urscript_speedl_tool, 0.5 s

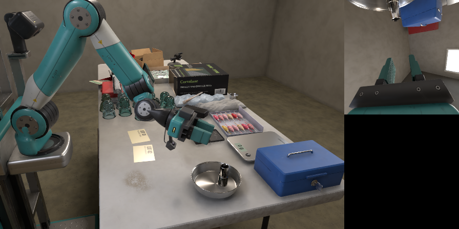R 99 360 650, 91 26 -31, 32 0 95, 35. Camera 538, 0 42 91, 100 0 0

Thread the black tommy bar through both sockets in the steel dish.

halt
